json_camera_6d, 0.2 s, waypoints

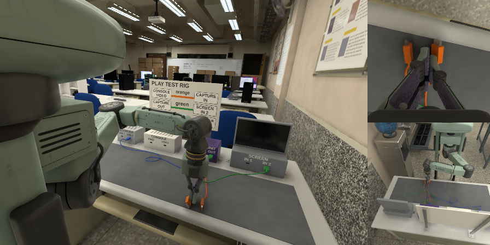R 32 252 582, -4 96 29, -99 -9 14, 0. Base. Camera 435, 5 -96 -28
{"arm": {"position": [0.032, 0.252, 0.582], "rotation": [-0.158, 0.275, -0.948, -0.986, -0.086, 0.140], "gripper": 0.000}, "base": [0.000, 0.000, 0.000]}

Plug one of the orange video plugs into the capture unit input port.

{"arm": {"position": [0.021, 0.251, 0.584], "rotation": [-0.159, 0.275, -0.948, -0.986, -0.087, 0.140], "gripper": 0.024}, "base": [0.000, 0.000, 0.000]}
